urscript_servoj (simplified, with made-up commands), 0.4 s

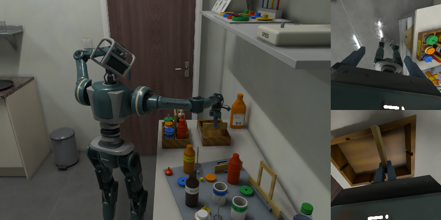R joints 87 80 -97 72 93 -80 57, 415 -589 119, 0 0 -100, -90 -43 0, 9. L joints 135 36 -95 108 131 -98 74, 334 114 416, 0 0 -100, 0 -100 0, 110. Torso joints 498. Base. Camera -1247 -933 982, 84 37 -41, 40 -92 -1
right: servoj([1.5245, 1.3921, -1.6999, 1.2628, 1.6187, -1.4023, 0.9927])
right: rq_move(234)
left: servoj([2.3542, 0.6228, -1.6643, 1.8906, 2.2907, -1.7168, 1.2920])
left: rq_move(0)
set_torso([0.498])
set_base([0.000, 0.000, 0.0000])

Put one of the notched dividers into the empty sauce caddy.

right: servoj([1.5772, 1.3769, -1.8334, 1.2542, 1.6558, -1.3287, 0.9921])
right: rq_move(255)
left: servoj([2.3582, 0.6215, -1.6679, 1.8885, 2.2931, -1.7161, 1.2896])
set_base([0.000, 0.000, 0.0002])
